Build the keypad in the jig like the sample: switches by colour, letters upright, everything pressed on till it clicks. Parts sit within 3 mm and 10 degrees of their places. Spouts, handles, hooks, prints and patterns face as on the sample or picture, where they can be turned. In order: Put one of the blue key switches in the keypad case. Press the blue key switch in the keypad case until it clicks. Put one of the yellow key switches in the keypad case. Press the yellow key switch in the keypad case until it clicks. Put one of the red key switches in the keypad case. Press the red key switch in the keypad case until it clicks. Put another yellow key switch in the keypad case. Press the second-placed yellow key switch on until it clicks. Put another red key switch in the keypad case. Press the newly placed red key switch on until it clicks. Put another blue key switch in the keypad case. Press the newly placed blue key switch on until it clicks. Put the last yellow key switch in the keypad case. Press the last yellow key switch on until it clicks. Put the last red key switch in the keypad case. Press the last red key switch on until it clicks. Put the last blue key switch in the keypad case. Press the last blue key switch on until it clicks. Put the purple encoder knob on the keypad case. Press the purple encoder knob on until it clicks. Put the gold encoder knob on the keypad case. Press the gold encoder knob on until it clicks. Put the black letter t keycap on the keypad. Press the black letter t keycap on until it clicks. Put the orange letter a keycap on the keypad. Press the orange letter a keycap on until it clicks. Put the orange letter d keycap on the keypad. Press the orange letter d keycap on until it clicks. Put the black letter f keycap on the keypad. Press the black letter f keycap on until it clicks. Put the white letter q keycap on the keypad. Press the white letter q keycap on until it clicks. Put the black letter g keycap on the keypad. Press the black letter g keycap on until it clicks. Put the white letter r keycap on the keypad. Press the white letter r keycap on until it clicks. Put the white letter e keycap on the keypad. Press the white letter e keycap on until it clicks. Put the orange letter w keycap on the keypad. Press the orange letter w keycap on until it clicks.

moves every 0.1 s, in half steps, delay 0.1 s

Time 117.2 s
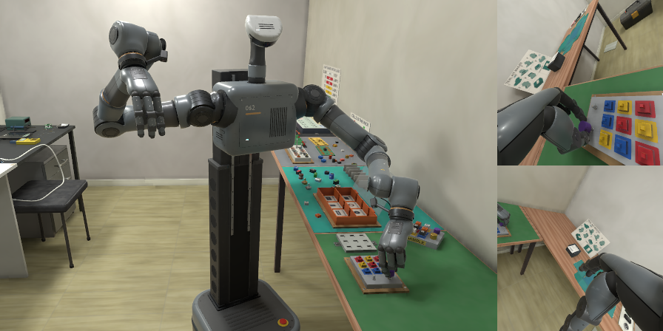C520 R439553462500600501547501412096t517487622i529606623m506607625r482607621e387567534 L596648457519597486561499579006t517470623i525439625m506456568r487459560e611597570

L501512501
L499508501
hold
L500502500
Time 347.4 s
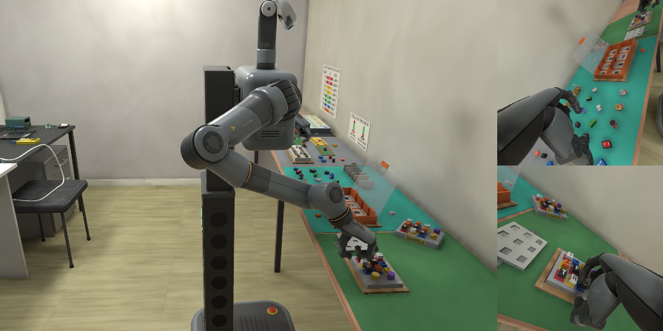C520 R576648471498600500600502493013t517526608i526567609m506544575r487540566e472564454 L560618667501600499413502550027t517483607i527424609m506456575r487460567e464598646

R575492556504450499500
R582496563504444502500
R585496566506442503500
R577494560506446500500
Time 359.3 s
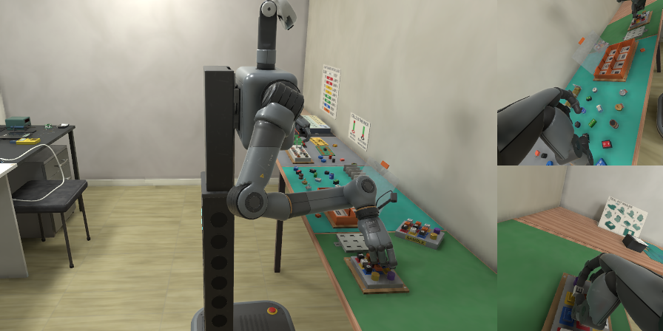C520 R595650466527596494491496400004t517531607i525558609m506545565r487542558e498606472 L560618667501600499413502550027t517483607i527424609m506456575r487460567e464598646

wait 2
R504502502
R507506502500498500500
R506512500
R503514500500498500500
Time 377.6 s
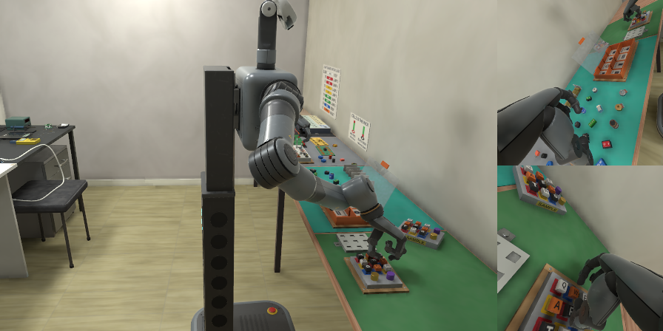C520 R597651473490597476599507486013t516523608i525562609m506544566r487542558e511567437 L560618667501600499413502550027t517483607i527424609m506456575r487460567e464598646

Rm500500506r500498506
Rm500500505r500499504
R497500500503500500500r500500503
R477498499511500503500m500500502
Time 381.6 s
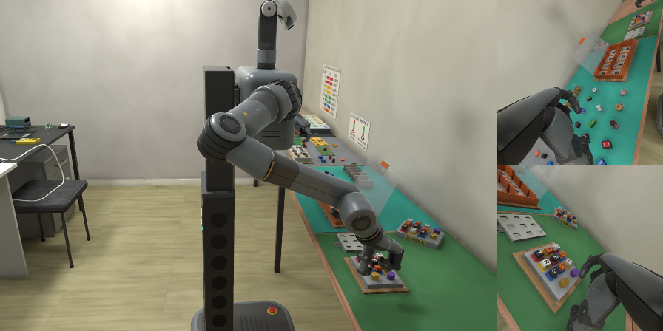C520 R583644449501600500593499537033t517512611i527580612m506544574r487540566e482555445 L560618667501600499413502550027t517483607i527424609m506456575r487460567e464598646

hold
hold
hold
hold
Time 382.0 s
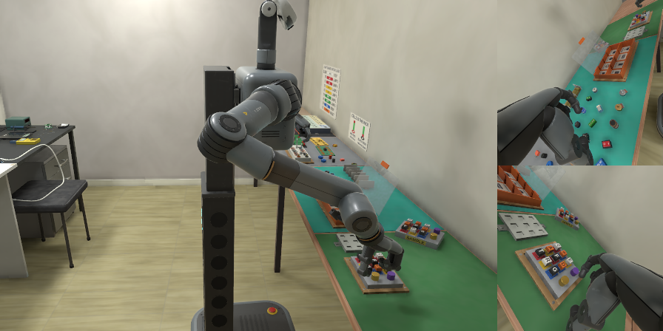C520 R582644449500600500592500539033t517512611i527580612m506544574r487540566e483555445 L560618667501600499413502550027t517483607i527424609m506456575r487460567e464598646

hold
hold
hold
hold
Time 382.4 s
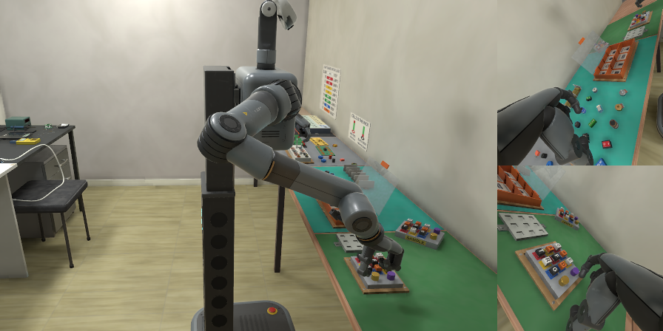C520 R582644449500600500592500539033t517512611i527580612m506544574r487540566e483555445 L560618667501600499413502550027t517483607i527424609m506456575r487460567e464598646

hold
hold
hold
hold
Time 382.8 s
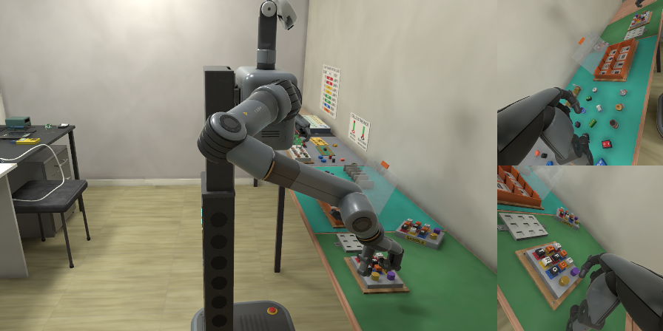C520 R582644449500600500592500539033t517512611i527580612m506544574r487540566e483555445 L560618667501600499413502550027t517483607i527424609m506456575r487460567e464598646

done
